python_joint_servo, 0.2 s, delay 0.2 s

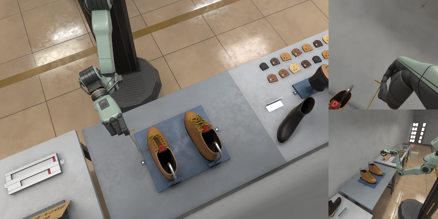R joints 10 46 115 25 -80 -2, 778 12 353, 67 25 -70, 70 11 70, 0, tips 22 48 129, 25 64 131, 8 53 77, -14 51 68. Torso joints 460. Camera 1082 100 1236, -38 8 -92, 23 97 -2
arm.servo_j([0.166, 0.798, 1.999, 0.442, -1.395, -0.042])
arm.gripper.move(0.000)
arm.move_thumb(0.022, 0.048, 0.129)
arm.move_index(0.025, 0.064, 0.131)
arm.move_middle(0.008, 0.053, 0.077)
arm.move_ring(-0.014, 0.051, 0.068)
torso.move(0.460)

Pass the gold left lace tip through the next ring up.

arm.servo_j([0.104, 0.580, 2.040, 0.321, -1.218, -0.117])
arm.move_thumb(0.023, 0.051, 0.127)
arm.move_index(0.026, 0.060, 0.129)
arm.move_middle(0.008, 0.053, 0.079)
arm.move_ring(-0.014, 0.050, 0.071)
